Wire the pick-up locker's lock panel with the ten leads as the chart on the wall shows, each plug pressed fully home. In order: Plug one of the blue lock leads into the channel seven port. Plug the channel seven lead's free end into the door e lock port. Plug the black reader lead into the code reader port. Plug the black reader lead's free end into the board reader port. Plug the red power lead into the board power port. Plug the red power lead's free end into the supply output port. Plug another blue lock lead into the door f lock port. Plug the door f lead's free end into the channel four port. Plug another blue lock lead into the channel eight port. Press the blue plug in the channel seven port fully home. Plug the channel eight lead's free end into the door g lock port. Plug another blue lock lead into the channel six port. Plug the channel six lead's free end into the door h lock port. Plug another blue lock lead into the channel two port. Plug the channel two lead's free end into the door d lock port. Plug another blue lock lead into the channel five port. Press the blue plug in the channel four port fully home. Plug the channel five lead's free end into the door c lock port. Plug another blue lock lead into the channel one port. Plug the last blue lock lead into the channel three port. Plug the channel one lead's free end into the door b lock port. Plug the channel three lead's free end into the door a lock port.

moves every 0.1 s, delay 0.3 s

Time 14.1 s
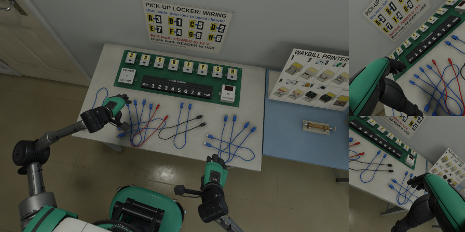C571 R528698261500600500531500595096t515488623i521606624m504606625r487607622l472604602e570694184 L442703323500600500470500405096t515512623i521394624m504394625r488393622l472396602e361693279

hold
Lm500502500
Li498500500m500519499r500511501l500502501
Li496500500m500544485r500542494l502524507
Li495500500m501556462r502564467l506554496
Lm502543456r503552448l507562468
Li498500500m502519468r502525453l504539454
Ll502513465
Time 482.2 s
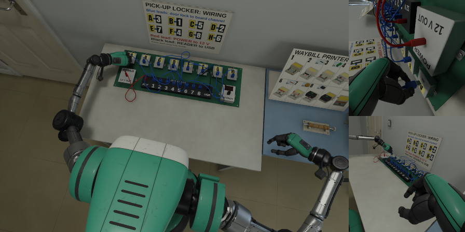C571 R600712288444583500460473588012t515528624i515566626m506544574r490540566l479539560e594691200 L428748425515561578403495522003t516464624i516439626m506455562r490457556l478458551e380713315

hold
hold
L502501501499499497500
L505503501498498494500
L504505501497497493500
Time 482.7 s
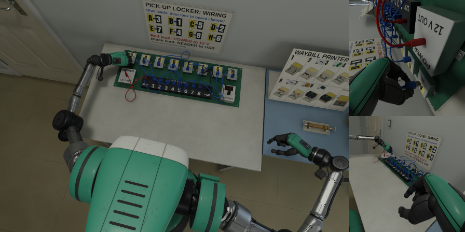C571 R600712288444583500460473588012t515528624i515566626m506544574r490540566l479539560e594691200 L428748425514561578403495522003t515464624i516439626m506455562r490457556l478458551e380713315

L500504501498497494500
L499502501499498496500
hold
hold
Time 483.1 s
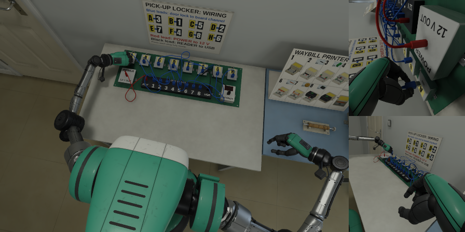C571 R600712288444583500460473588012t515528624i515566626m506544574r490540566l479539560e594691200 L430750426517562576402503519003t515464624i516439626m506455562r490457556l478458551e382714315

hold
L499500499499500501500
L499501499498500501500
hold
L500501500
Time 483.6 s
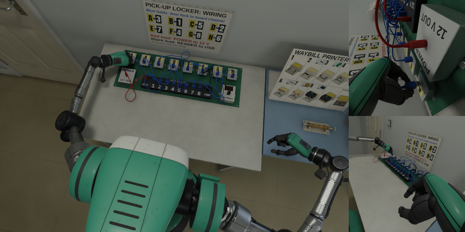C571 R600712288444583500460473588012t515528624i515566626m506544574r490540566l479539560e594691200 L430750426517562576402506518003t515464624i516439626m506455562r490457556l478458551e382715315

L500502500
L500504500
L500505500
L500505500
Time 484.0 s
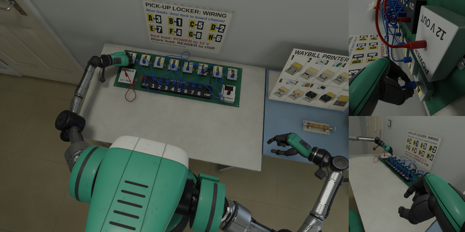C571 R600712288444583500460473588012t515528624i515566626m506544574r490540566l479539560e594691200 L429751426517564575402505518003t515464624i516439626m506455562r490457556l478458551e382715315

hold
L499503500t502487496i502514495
L499503500t503484495i503517494
Lt503482494i503519493
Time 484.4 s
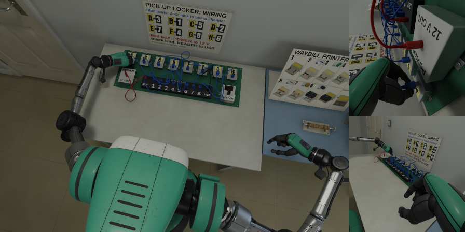C571 R600712288444583500460473588012t515528624i515566626m506544574r490540566l479539560e594691200 L430752426517564575402505518003t514464624i515438626m506455562r490457556l478458551e383715315

Lt504477491i504524490m500500501
L498503500499499500500t506470486i506531485
L496505501499498498500t506468485i506533484
L495508501i503534483
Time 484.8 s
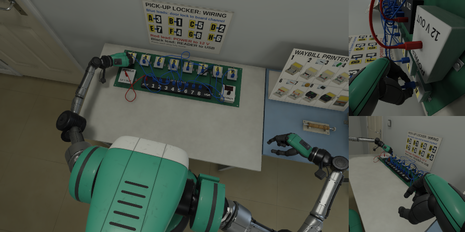C571 R600712288444583500460473588012t515528624i515566626m506544574r490540566l479539560e594691200 L430752426517563575402506518002t513464624i515439625m506455562r490457556l478458551e383715315

L495510501
L495510502
L494511502
L494513502
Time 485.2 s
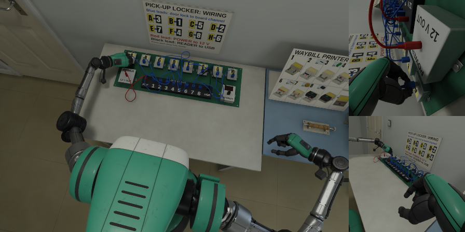C571 R601712288444583500460473588012t515528624i515566626m506544574r490540566l479539560e594691200 L429753426517563575402508516001t513462624i516438626m506455563r490457556l478458551e383716315

L494514502
L493515503
L493515503
L494514503
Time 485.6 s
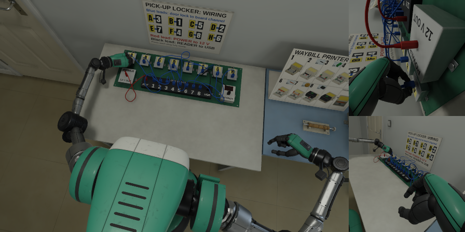C571 R601712287444583501460472588012t515528624i515566626m506544574r490540566l479539560e594691200 L429754426518563576402508516000t513461623i516437626m506455563r490457556l478458551e384717315

hold
hold
L497506502
L500502500
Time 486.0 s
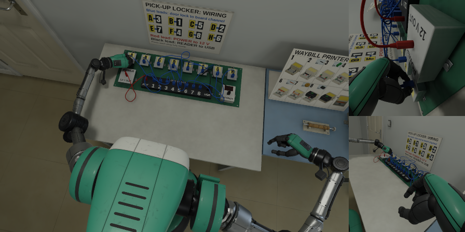C571 R601712287444583501460472588012t515528624i515566626m506544574r490540566l479539560e594691200 L428755426518563576402509517000t512460623i516436626m506455563r490457556l478458551e384717315

L500500500
L499499501
L499499501
hold
hold
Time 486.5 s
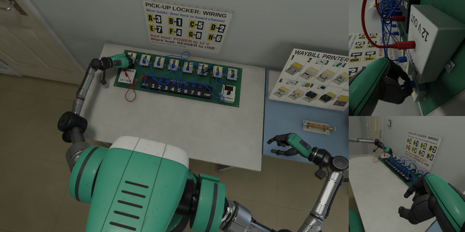C571 R600712288444583500460473588012t515528624i515566626m506544574r490540566l479539560e594691200 L429755426517564575402508516000t513461623i516437626m506455563r490457556l478458551e383717315

hold
L500500500t502484494i502519494
L501500500t500501500i500501500
L502500500i500499500
L502499499t500501500i500498500
L501492494t500501500i500498500
